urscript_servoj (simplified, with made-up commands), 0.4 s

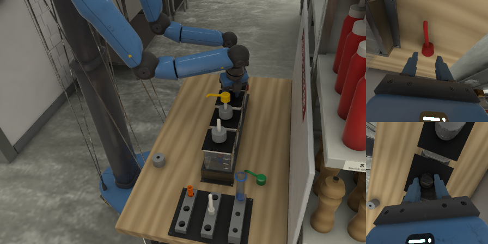R joints -16 18 79 19 -101 79, 496 -24 170, -17 29 -94, 87 50 0, 37. L joints 6 4 78 1 -61 -1, 523 258 55, 34 3 -94, -8 100 0, 46. Torso joints 826. Base. Camera 656 -1042 920, -26 71 -65, 96 26 -10
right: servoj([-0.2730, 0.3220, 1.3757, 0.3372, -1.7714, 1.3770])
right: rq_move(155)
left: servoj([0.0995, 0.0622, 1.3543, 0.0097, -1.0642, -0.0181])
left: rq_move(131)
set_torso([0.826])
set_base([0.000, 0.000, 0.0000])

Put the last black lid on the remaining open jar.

right: servoj([-0.2729, 0.3220, 1.3693, 0.3365, -1.7649, 1.3750])
right: rq_move(193)
left: servoj([0.0997, 0.0594, 1.3570, 0.0098, -1.0641, -0.0185])
